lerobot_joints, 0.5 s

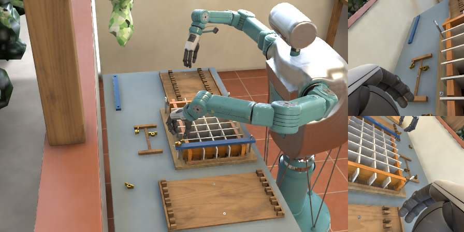R joints 105 85 -76 112 110 -70 -24, 466 -352 968, 0 0 -100, 64 77 0, 37, tips 16 21 125, 23 73 126, 7 72 126. L joints 126 42 -114 86 117 -46 -14, 619 172 946, -1 -3 -100, -65 76 -2, 33, tips 15 -23 124, 24 -70 125, 7 -71 125. Torso joints 187. Base. Camera 887 1473 1933, -15 -81 -56, -98 17 2
{"right_j1.pos": 104.7, "right_j2.pos": 85.4, "right_j3.pos": -75.5, "right_j4.pos": 111.6, "right_j5.pos": 110.4, "right_j6.pos": -69.9, "right_j7.pos": -24.0, "right_grip.pos": 38, "right_thumb_x.pos": 15.7, "right_thumb_y.pos": 21.0, "right_thumb_z.pos": 124.5, "right_index_x.pos": 23.4, "right_index_y.pos": 72.6, "right_index_z.pos": 125.7, "right_middle_x.pos": 6.9, "right_middle_y.pos": 72.4, "right_middle_z.pos": 125.5, "left_j1.pos": 126.2, "left_j2.pos": 42.1, "left_j3.pos": -113.9, "left_j4.pos": 86.3, "left_j5.pos": 117.4, "left_j6.pos": -45.8, "left_j7.pos": -14.4, "left_grip.pos": 34, "left_thumb_x.pos": 14.9, "left_thumb_y.pos": -22.8, "left_thumb_z.pos": 124.2, "left_index_x.pos": 23.9, "left_index_y.pos": -70.4, "left_index_z.pos": 125.4, "left_middle_x.pos": 6.6, "left_middle_y.pos": -70.8, "left_middle_z.pos": 125.3, "t1.pos": 187.3, "forward.pos": 0.0, "left.pos": 0.0, "turn_left.pos": 0.0}

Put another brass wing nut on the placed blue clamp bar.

{"right_j1.pos": 104.7, "right_j2.pos": 85.4, "right_j3.pos": -75.6, "right_j4.pos": 111.6, "right_j5.pos": 110.4, "right_j6.pos": -69.9, "right_j7.pos": -24.0, "right_grip.pos": 38, "right_thumb_x.pos": 15.7, "right_thumb_y.pos": 21.1, "right_thumb_z.pos": 124.5, "right_index_x.pos": 23.4, "right_index_y.pos": 72.5, "right_index_z.pos": 125.7, "right_middle_x.pos": 6.8, "right_middle_y.pos": 72.8, "right_middle_z.pos": 125.4, "left_j1.pos": 126.1, "left_j2.pos": 42.1, "left_j3.pos": -113.9, "left_j4.pos": 86.2, "left_j5.pos": 117.4, "left_j6.pos": -45.8, "left_j7.pos": -14.5, "left_grip.pos": 34, "left_thumb_x.pos": 15.1, "left_thumb_y.pos": -22.5, "left_thumb_z.pos": 124.2, "left_index_x.pos": 23.8, "left_index_y.pos": -70.5, "left_index_z.pos": 125.4, "left_middle_x.pos": 6.6, "left_middle_y.pos": -70.5, "left_middle_z.pos": 125.3, "t1.pos": 187.3, "forward.pos": 13.9, "left.pos": -47.3, "turn_left.pos": 9.6}
